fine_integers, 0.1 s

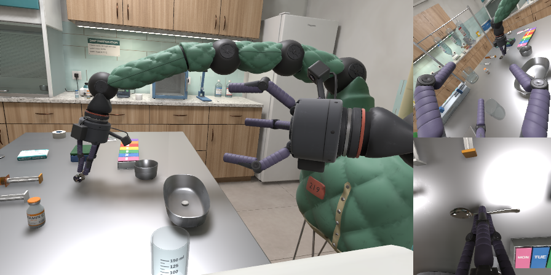R 792 -260 33, 24 5 -97, 42 -91 6, 11. L 504 123 260, 75 -66 -7, -66 -73 -14, 102. Camera 649 485 343, -27 -93 -27, -96 26 6
79199,-25987,3316,30400,6830,3892,1061,50395,12318,25993,18618,-8632,18300,10199

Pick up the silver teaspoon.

78128,-25099,7453,29149,9165,3891,597,50324,12348,26030,18607,-8637,18319,10200
